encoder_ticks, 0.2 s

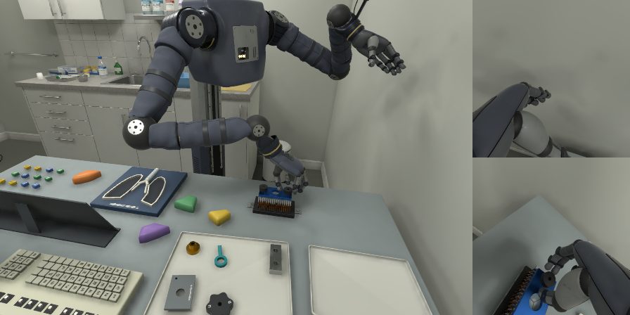R joints 12 44 -42 118 30 -59 16, 427 -151 84, 0 -1 -100, 82 57 -1, 30, tips 15 24 124, 24 69 125, 6 69 125, -10 41 63, -22 40 58. L joints 51 38 -36 134 24 -113 126, 531 182 420, 60 -45 -66, -50 -86 13, 96, tips 15 12 123, 21 -106 124, 4 -106 125, -13 -107 122, -28 -104 102. Torso joints 855. Base. Camera 758 -741 535, -60 65 -46, 73 68 0
2183,2544,1574,3387,2391,1379,2227,30,15,24,124,24,69,125,6,69,125,-10,41,63,-22,40,58,2626,2479,1636,3571,2324,764,3476,96,15,12,123,21,-106,124,4,-106,125,-13,-107,122,-28,-104,102,855,0,0,2048

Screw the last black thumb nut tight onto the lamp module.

2312,2615,1469,3310,2703,1479,1883,30,15,24,124,24,69,125,6,69,125,-10,41,65,-21,39,59,2625,2480,1637,3571,2325,765,3476,96,15,12,123,21,-106,124,4,-106,125,-13,-107,122,-28,-104,102,855,0,0,2048
